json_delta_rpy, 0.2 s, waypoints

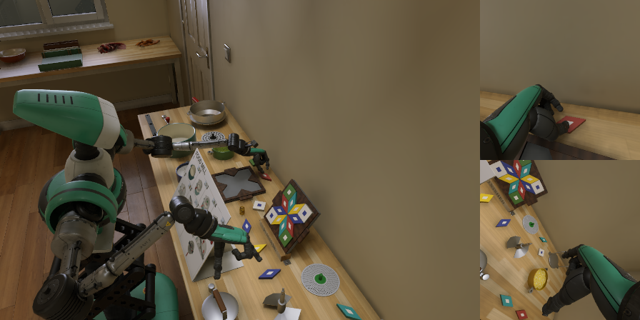R 470 -467 320, 13 -44 -89, 96 26 1, 72, tips 15 -12 123, 15 106 124, 6 43 74, -10 40 66, -21 39 60. L 722 268 39, 29 -34 -89, -75 -66 0, 12, tips 15 -28 124, 15 -66 125, 6 -44 74, -10 -40 66, -22 -39 59. Base. Camera 382 -1036 1073, 14 80 -59, 98 -18 -2

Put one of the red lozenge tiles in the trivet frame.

{"right": {"position": {"x": 0.0, "y": -0.2, "z": -0.1}, "grip": 0.74, "thumb": {"thumb_x": -0.2, "thumb_y": 0.3, "thumb_z": 0.1}, "index": {"index_x": 0.2, "index_y": 0.1, "index_z": 0.4}, "middle": {"middle_x": 0.0, "middle_y": 0.0, "middle_z": -0.1}, "ring": {"ring_x": 0.0, "ring_y": 0.3, "ring_z": 0.1}, "little": {"little_x": 0.8, "little_y": -0.1, "little_z": 0.0}}, "left": {"position": {"x": -0.9, "y": -2.1, "z": 2.2}, "rotation": {"roll": 2.2, "pitch": 1.7, "yaw": 3.1}, "grip": 0.30, "thumb": {"thumb_x": 0.0, "thumb_y": 12.2, "thumb_z": 0.0}, "index": {"index_x": -0.1, "index_y": -11.4, "index_z": 0.3}, "middle": {"middle_x": 0.0, "middle_y": 0.0, "middle_z": 0.1}, "ring": {"ring_x": 0.0, "ring_y": -0.1, "ring_z": -0.3}, "little": {"little_x": 0.1, "little_y": 0.0, "little_z": 0.1}}, "base": {"forward": 0.1, "left": -0.1, "turn_left": 0.0}}
